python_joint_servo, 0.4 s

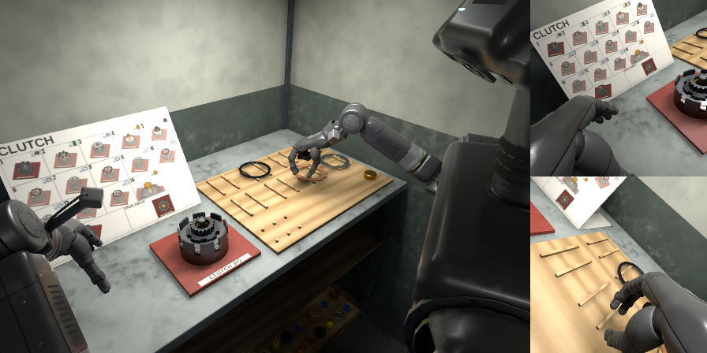R joints 6 54 20 112 60 -76 6, 453 -438 839, 7 8 -99, 100 4 8, 26, tips 14 26 125, 24 67 125, 6 67 125, -10 40 66, -22 39 60. L joints 59 22 -19 84 58 -91 4, 593 147 901, -17 -30 -94, -87 49 0, 96, tips 15 12 123, 21 -106 124, 4 -106 125, -13 -107 122, -28 -104 102. Torso joints 209. Base. Camera 132 371 1349, 41 -74 -52, -87 -50 2
right.servo_j([0.108, 0.938, 0.348, 1.955, 1.044, -1.323, 0.110])
right.gripper.move(0.026)
right.move_thumb(0.014, 0.026, 0.125)
right.move_index(0.024, 0.067, 0.125)
right.move_middle(0.006, 0.067, 0.125)
right.move_ring(-0.010, 0.040, 0.066)
right.move_little(-0.022, 0.039, 0.060)
left.servo_j([1.036, 0.382, -0.331, 1.463, 1.021, -1.596, 0.077])
left.gripper.move(0.096)
left.move_thumb(0.015, 0.012, 0.123)
left.move_index(0.021, -0.106, 0.124)
left.move_middle(0.004, -0.106, 0.125)
left.move_ring(-0.013, -0.107, 0.122)
left.move_little(-0.028, -0.104, 0.102)
torso.move(0.209)
base.move(0.000, 0.000, 0.000)

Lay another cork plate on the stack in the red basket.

right.servo_j([0.041, 0.968, 0.421, 1.873, 0.893, -1.385, 0.261])
right.move_thumb(0.015, 0.026, 0.124)
right.move_index(0.024, 0.066, 0.126)
right.move_middle(0.006, 0.068, 0.125)
right.move_little(-0.021, 0.039, 0.060)
